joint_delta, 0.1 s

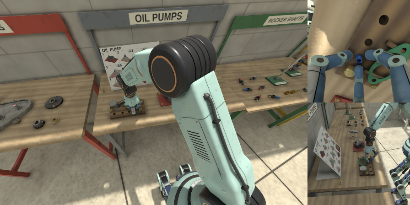R joints -24 31 94 -5 46 31, 467 212 38, 0 0 -100, 100 -7 0, 28, tips 0 -22 147, 19 11 146, -19 11 146. Torso joints 243. Base. Camera 47 191 633, 59 -16 -79, -25 -97 0

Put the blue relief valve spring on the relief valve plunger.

R502504501500496499501i500500500m500500500 B500500500
